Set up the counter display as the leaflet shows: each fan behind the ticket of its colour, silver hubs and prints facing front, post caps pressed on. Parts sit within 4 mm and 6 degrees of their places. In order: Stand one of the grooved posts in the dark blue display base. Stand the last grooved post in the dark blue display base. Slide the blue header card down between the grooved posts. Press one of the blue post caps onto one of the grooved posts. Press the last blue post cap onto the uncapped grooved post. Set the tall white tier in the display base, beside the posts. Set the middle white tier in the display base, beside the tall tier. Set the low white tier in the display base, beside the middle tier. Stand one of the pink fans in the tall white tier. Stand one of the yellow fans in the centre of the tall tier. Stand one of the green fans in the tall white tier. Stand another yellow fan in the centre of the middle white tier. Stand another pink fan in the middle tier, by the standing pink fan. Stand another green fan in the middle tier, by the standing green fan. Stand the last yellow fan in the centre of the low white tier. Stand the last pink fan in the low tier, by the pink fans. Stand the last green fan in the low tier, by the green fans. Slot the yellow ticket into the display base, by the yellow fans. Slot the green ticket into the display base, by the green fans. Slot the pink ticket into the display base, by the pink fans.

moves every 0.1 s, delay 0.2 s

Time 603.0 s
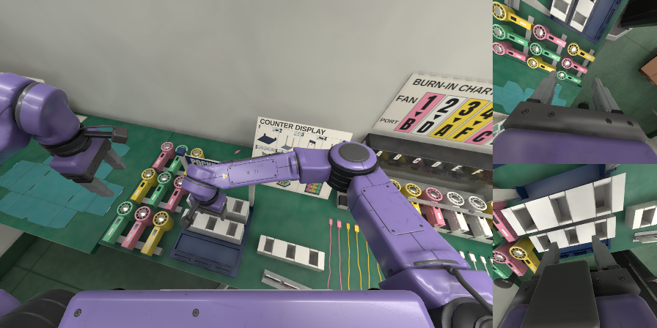C554 R474650308499600501595501468064e558584309 L419601309500600500501500400066e367567247 E500554

R562461501499508499500e561479489 L565513486497479502500
R564464501499508499500e563483483 L568516485497478502500
R566467501500508499500 L568518485497477501500e529485555
R567470500500508499500 L567520485497477501500e535492558
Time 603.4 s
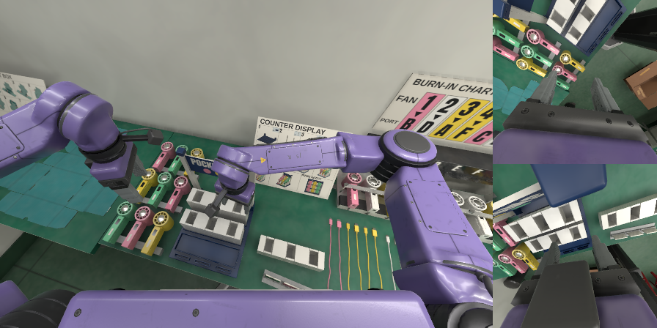C554 R495634308499600500592501460064e579574308 L436604305498600496522496403066e370560259 E500554

R568473500499508499500 L567524485497478501500
R569475500499508499500 L566526485497479502500
R570477500499509499500 L565529486497479502500
R570478500499509499500 L564532486497479502500
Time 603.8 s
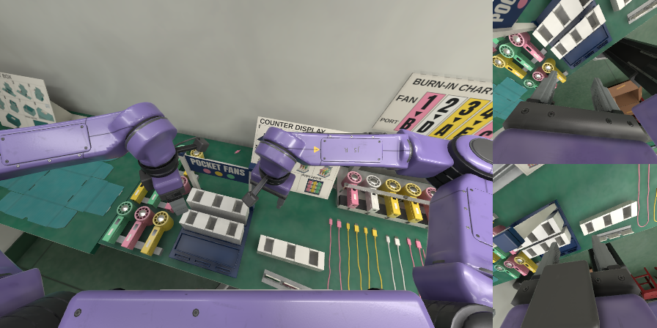C554 R518623309499600501587501451064e602570298 L460611300496600491548494412066e382556279 E500554

R570479500499509499500 L562534486497479502500
R570478501499508499500 L560537486498480502500
R570478501500508499500 L558539487498480503500
R569476500500508499500 L557542488498481503500
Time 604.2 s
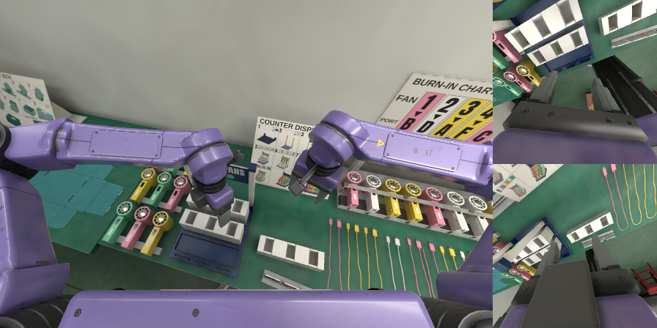C554 R542615309499600500582501442064e621566278 L482622295495599486569493428066e401560298 E500554

R568475500499509499500 L556545489498482503500
R562476500499508499500 L554547489498483503500
R552478501499507499500 L552549489499483503500e553540506
R537484500500505499500 L549550490499483503500
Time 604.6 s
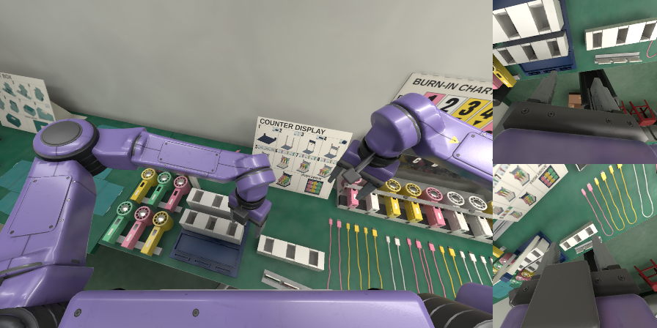C554 R566607309499600500576501435064e631567257 L502636291494598481584495446066e423569308 E500554

R521490500 L547552491499484503500
R510495500 L541550492499486502500
L532547493499489502500
L521539496500493501500
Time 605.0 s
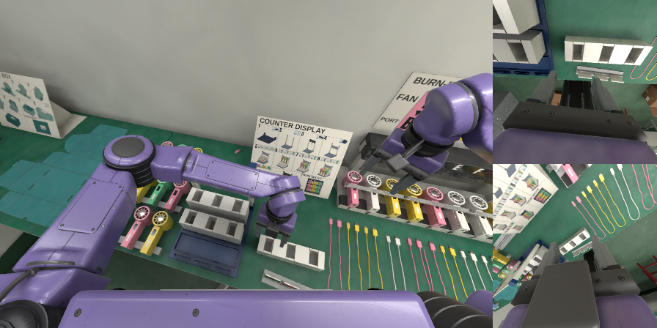C554 R581600309499600501571501430064e633569247 L520653287493597478593498464066e442582309 E500554

L510528499
L504517501
hold
hold
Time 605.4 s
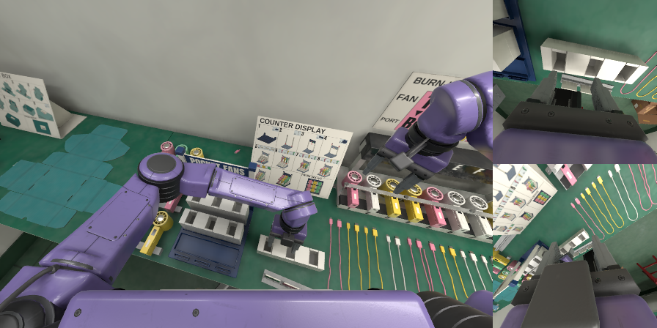C554 R582599309500600500571500430064e633569247 L529668285493597476596501474066e452592305 E500554

hold
hold
L499504500
L498509500
L498516500
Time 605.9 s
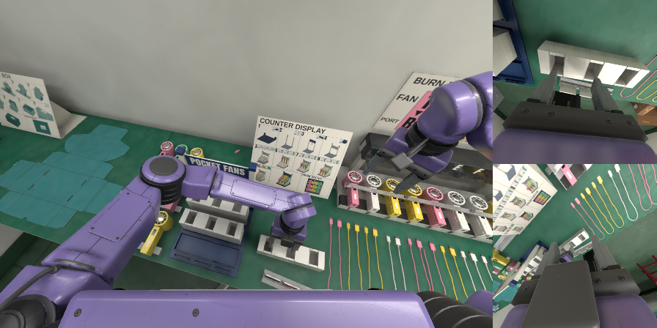C554 R582599309500600500571500430064e633569247 L529669285493597476596500474066e452593305 E500554

L499521500501500499500
L500525500
L500526500
L500522500500500500500
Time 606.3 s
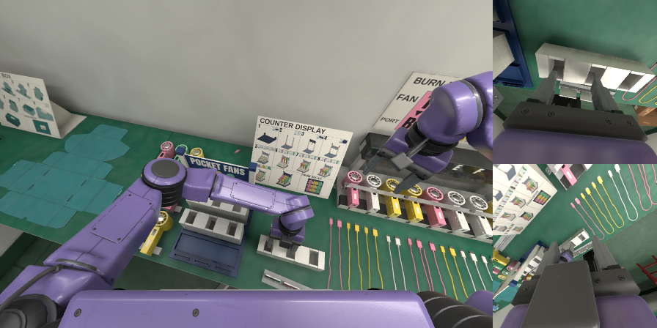C554 R582599309500600500571500430064e633569247 L529674285494597477596500474066e452595304 E500554

L500517500
L499510500
hold
hold
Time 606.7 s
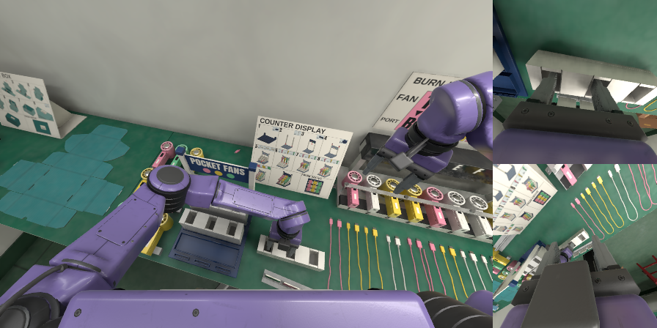C554 R582599309500600500571500430064e633569247 L529682285494597477596500474066e454600302 E500554

hold
L500500500500500500460
L501500500500500500460
L500500500500500500460
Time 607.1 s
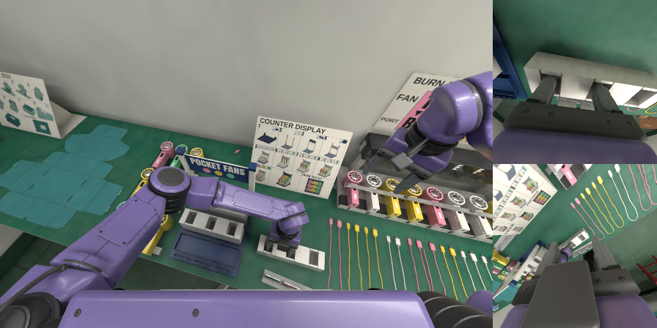C554 R582599309500600500571500430064e633569247 L529683285494597477596500474065e453600302 E500554

L500500500500500500490
L500499500500500500490
L500495500500500500490
L500490499
L497481496499498500500
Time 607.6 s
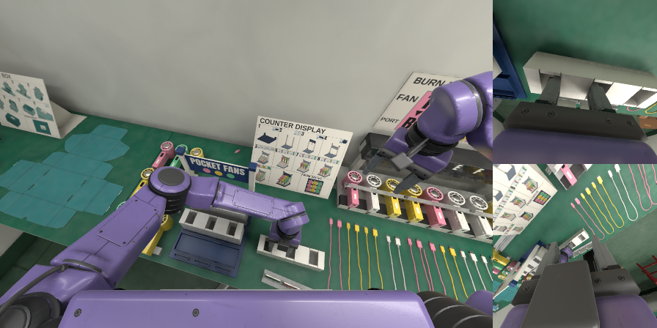C554 R582599309500600500571500430064e633569247 L529682285494597477596500474050e453600302 E500554

L492473492498495500500
L480468485495490499500
R499500500 L467467480493486499500
L450473479493486499500
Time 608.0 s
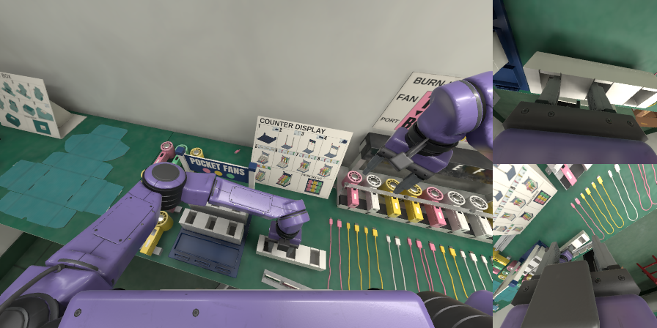C554 R582599309500600500571500430064e633569247 L526674283496597475598499479050e448597305 E500554

L439479482494488500500
L431486488495492500500
L428491493496495500500
L426495499
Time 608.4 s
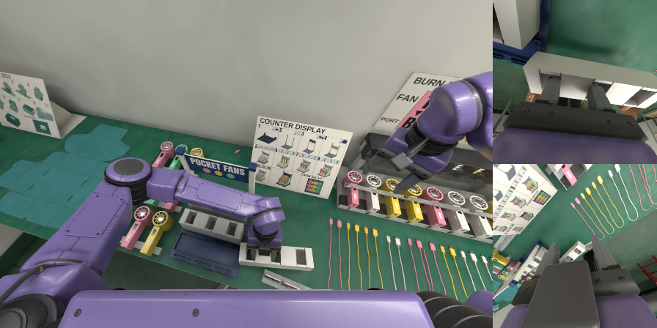C554 R582599309500600500571500430064e633569247 L510666277501595469600496493050e432595305 E500554

L426499503500500501500
L426502508501503501500
L427505512503506502500
L430509519504510502500
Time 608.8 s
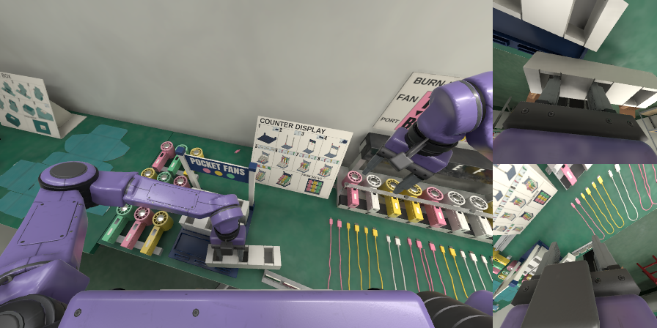C554 R582599309500600500571500430064e633569247 L485665277503594467600496496050e405590299 E500554

L436513524506514502500e463483469
L449519525506514502500
L463522523506513502500
L479521515
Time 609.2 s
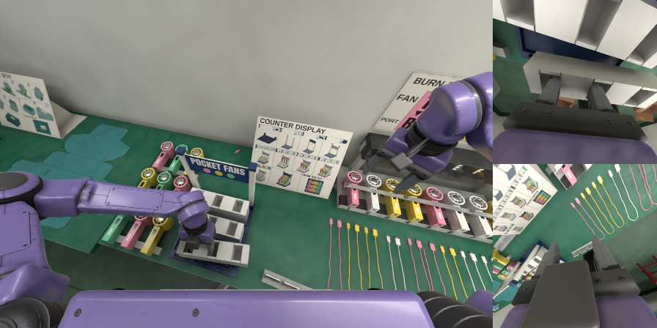C554 R582600309500600500571500430064e633569247 L461668283498596472599497484050e387583288 E500554

L491515508502504501500
L497508502
hold
L500501500
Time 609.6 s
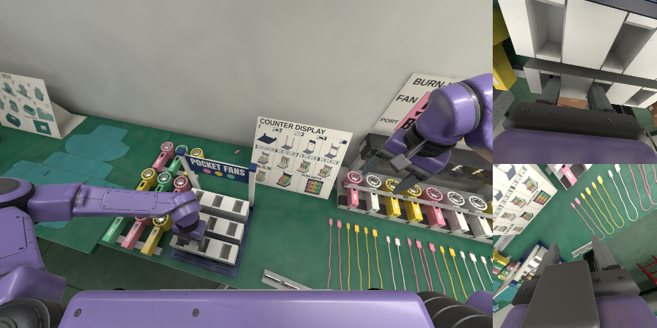C554 R582600309500600500571500430064e633569247 L454675288494597477597500475050e384583284 E500554

hold
hold
L500501500
L500503500
L500507499
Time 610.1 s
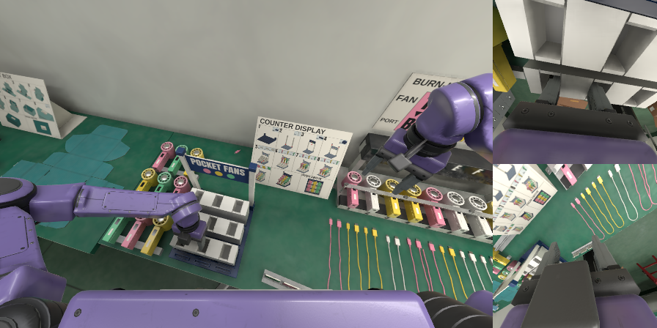C554 R582600309500600500571500430064e633569247 L454676288494597477597500475050e385583285 E500554

L500509499
L500511499
L500511500
L500510500
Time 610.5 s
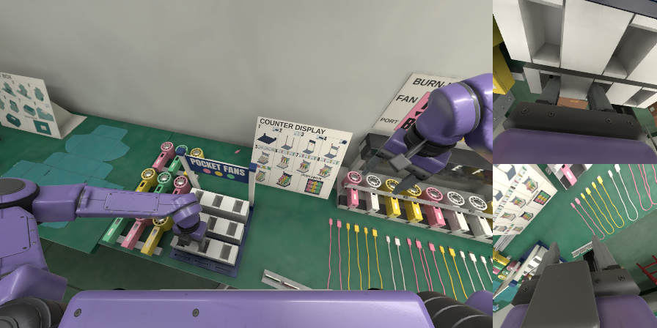C554 R582600309500600500571500430064e633569247 L454678288494597477597500475050e385585285 E500554

L500508500501500499500
hold
L500502500
hold
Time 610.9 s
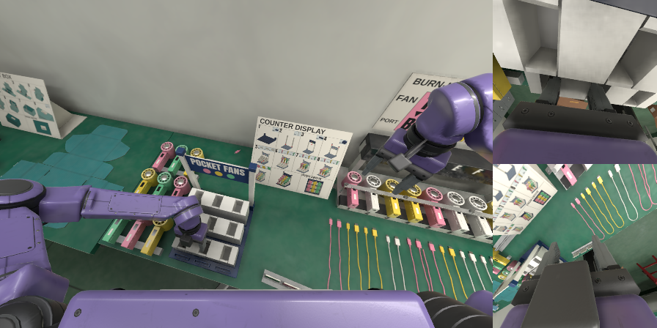C554 R582600309500600500571500430064e633569247 L454682288494597477597500475050e386586285 E500554

hold
L500502500500500500514
hold
hold
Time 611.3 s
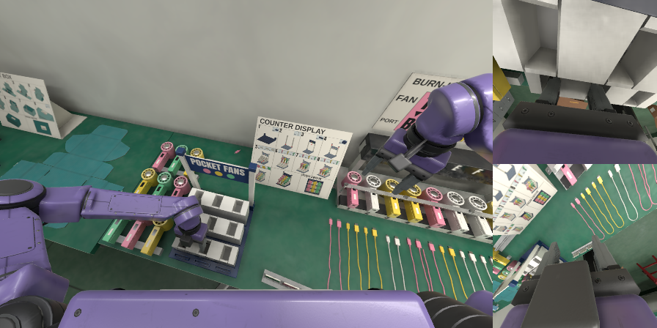C554 R582600309500600500571500430064e633569247 L454682288494597477597500475050e386586286 E500554

hold
L500497500
L500492500
L499480500499501499500
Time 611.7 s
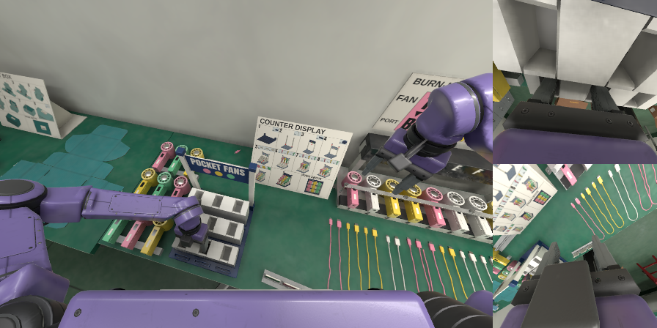C554 R582600309500600500571500430064e633569247 L454682288494597477597500475064e386586286 E500554

L498466501498503499500
L495451503494507498500
L492439504491512496500
L488431507487516493500
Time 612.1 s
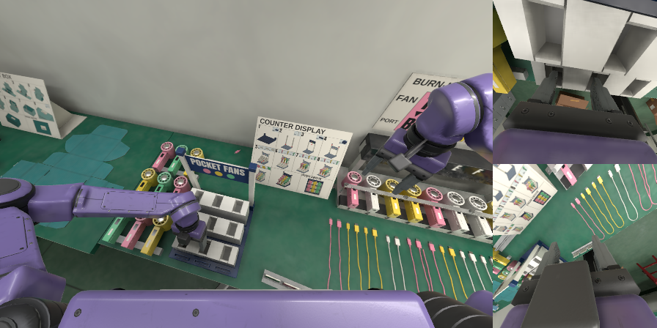C554 R582600309500600500571500430064e633569247 L453674288495597476596498473064e384583284 E500554

L485427509486519491500e485470481
L481426513487522490500
L476427515489525488500
L471429518493528487500
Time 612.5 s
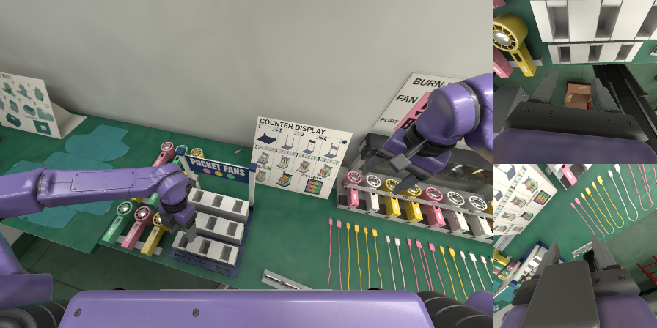C554 R582600309500600500571500430064e633569247 L448647292497593462587483453064e378570277 E500554

L467432520497529486500
L463435521503531486500
L459438522508532487500
L456439521513532489500
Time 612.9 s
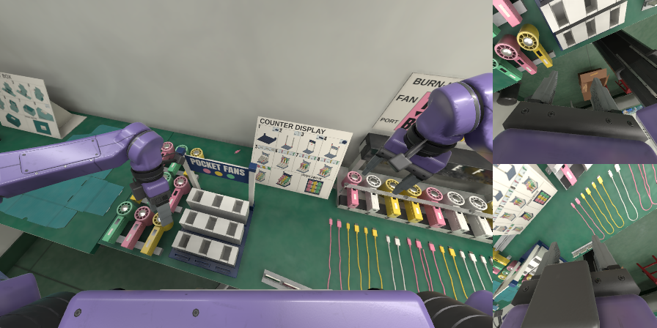C554 R582600309500600500571500430064e633569247 L439625298499591459566470431064e374563270 E500554

L454440520516532491500
L454440517519530493500
L456441514521528495500
L462449511519524497500
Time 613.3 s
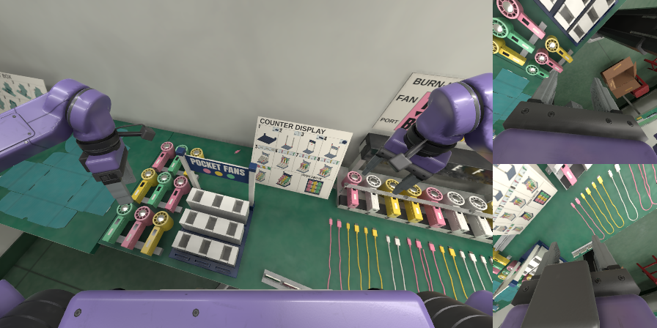C554 R582600309500600500571500430064e633569247 L424604305499597475530477408064e370560257 E500554

L471461508515518498500
L482476505509511500500
L492488503505505500500
hold
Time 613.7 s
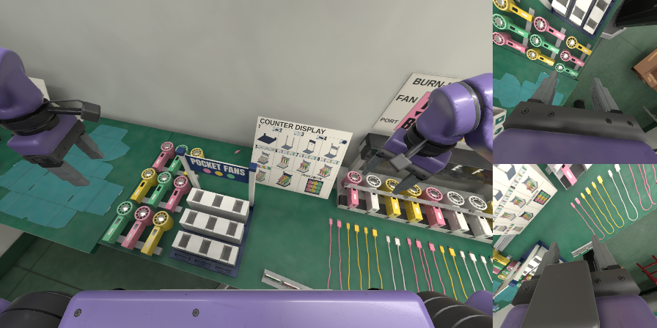C554 R582600309500600500571500430064e633569247 L411586309501600499502499400064e367564246 E500554

hold
hold
hold
B500500498
B500500493
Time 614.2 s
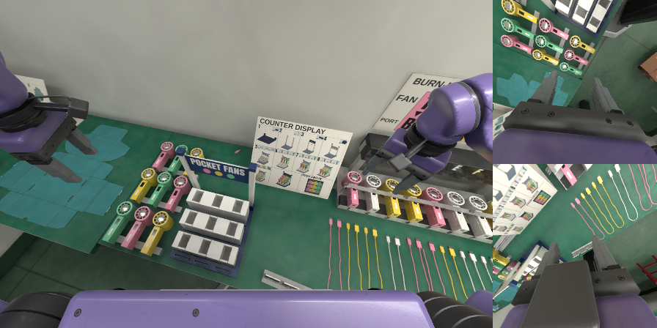C554 R582600309500600500571500430064e633569247 L410585309500600500500500400064e366565246 E500554

B500500485
B500500477
B500500469
B500500462
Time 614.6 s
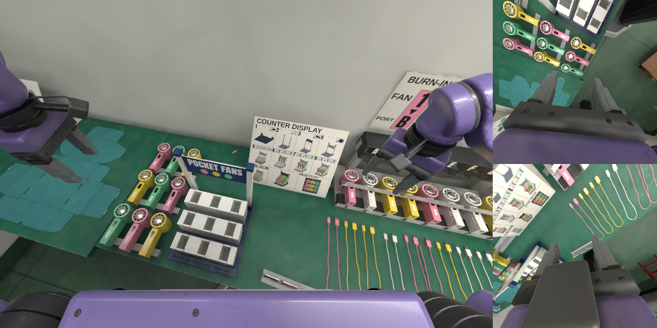C554 R582600309500600500571500430064e633569248 L410585309500600500500500400064e367565244 E500554

R501500499 B500500455
B500500449
B500500442
L501500500 B500500436
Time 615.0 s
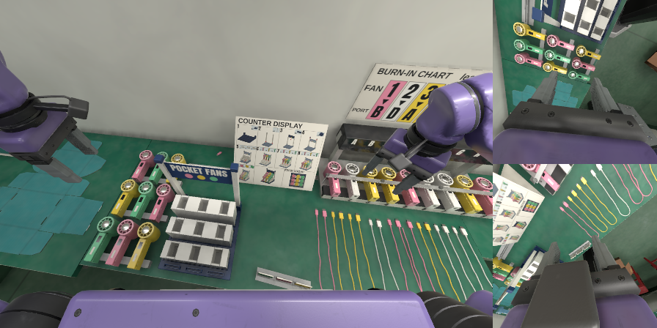C554 R582600309500600500571500430064e634569247 L410585309500600500500500400064e367565245 E500554

R501500500 B500500431
L501499501 B500500427
L501499501500501500500 B500500423
B500500419
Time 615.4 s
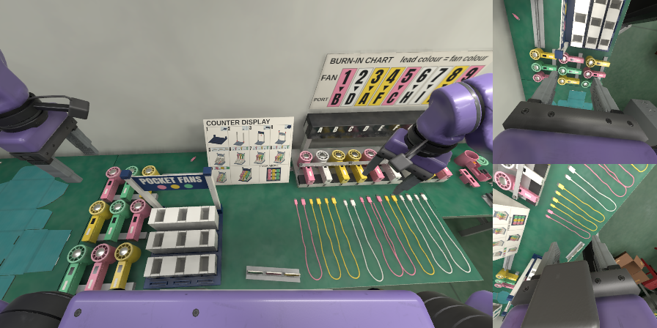C554 R582600309500600500571500430064e633569247 L410585309500600500500500400064e367564246 E500554

R501500499 B500500416
B500500414
B500500413
B500500413
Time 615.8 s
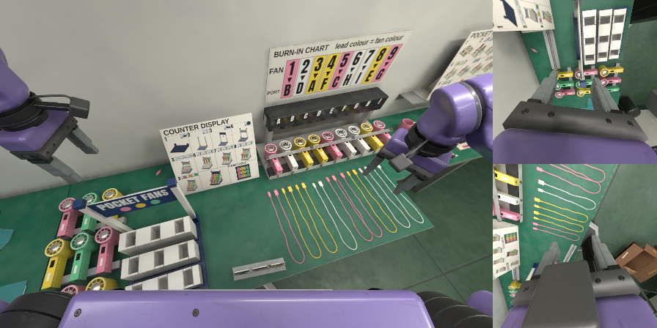C554 R583600309500600500571500430064e633569246 L410585309500600500500500400064e367564246 E500554

B500500413
B500500414
B500500415
B500500418
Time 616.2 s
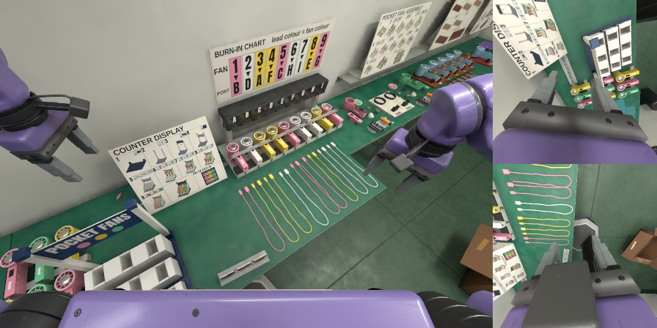C554 R583600309500600500571500430064e633569246 L410585309500600500500500400064e367564246 E500554

B500500421
B500500425
B500500429
R499500500 L499500499 B500500434
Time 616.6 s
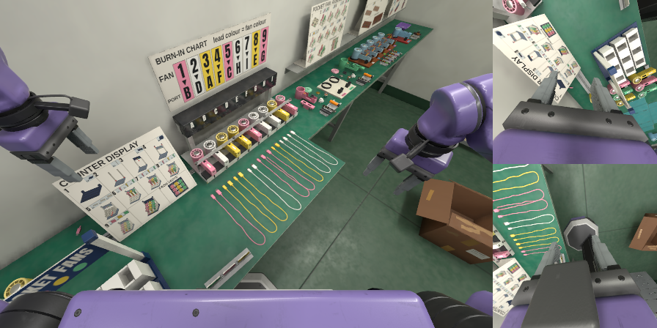C554 R583600309500600500571500430064e633569250 L410585309500600500500500400064e366564242 E500554

B500500440
B500500446
B500500453
R499499500 B500500460
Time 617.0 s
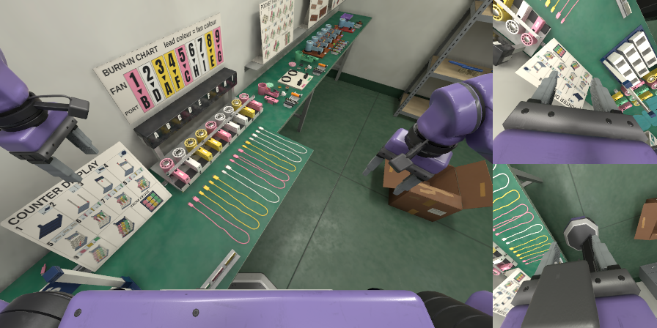C554 R582600309500600500571500430064e633569249 L410585309500600500500500400064e366564243 E500554

B500500467
L499500499 B500500474
B500500482
R499500501 L499500499500499500500 B500500490
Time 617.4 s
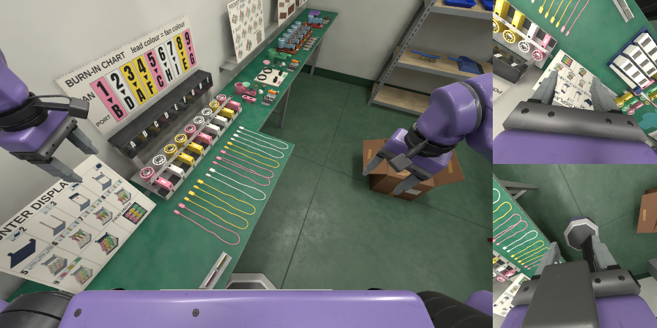C554 R582600309500600500571500430064e633569248 L410585309500600500500500400064e366564244 E500554

B498500497
B490500500
L499500499 B478500501
R500499496500500500500 B465500501
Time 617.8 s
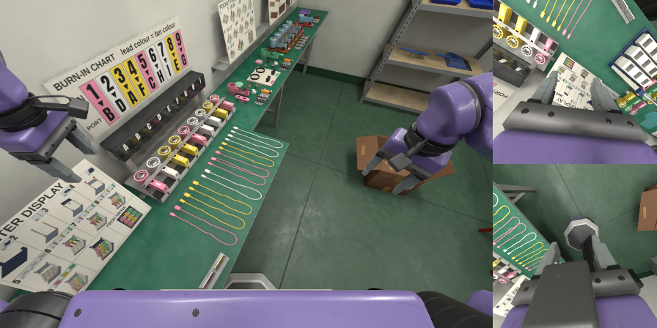C554 R582600309500600500571500430064e633569247 L410585309500600500500500400064e366564246 E500554

B454500500
B445500500
B439500500
B435500501
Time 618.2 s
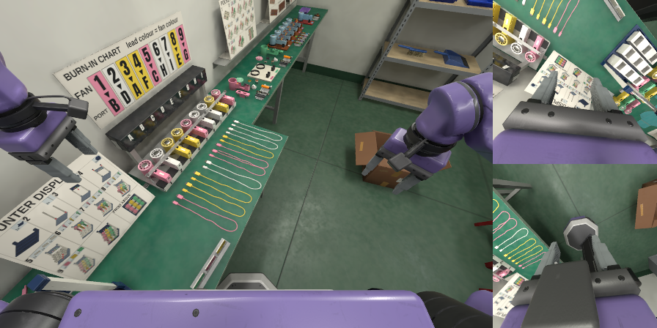C554 R582600309500600500571500430064e633569250 L410585309500600500500500400064e366564248 E500554

B433500500
B434500500
B438500500
B444500500
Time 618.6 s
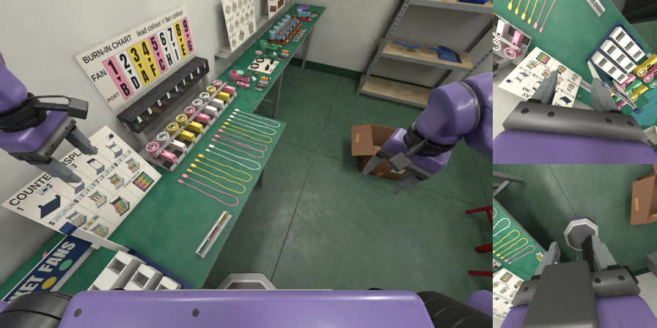C554 R582600309500600500571500430064e633569250 L410585309500600500500500400064e367565249 E500554

B453500500
B464500500
B476500500
B488500501
